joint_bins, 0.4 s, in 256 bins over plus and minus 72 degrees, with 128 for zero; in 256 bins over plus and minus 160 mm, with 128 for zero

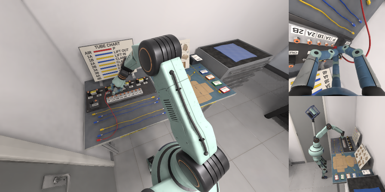R joints -10 41 86 44 51 -109, 554 244 137, -2 56 -83, 0 83 56, 0, tips 0 -3 140, 10 2 144, -10 2 144. Torso joints 315. Base. Head -20 53. Camera 38 185 709, 56 -21 -80, -34 -94 0

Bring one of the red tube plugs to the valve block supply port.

127 146 109 146 134 118 52 128 128 128 128 128 128 128 128 128 128 128 128 128 128 128
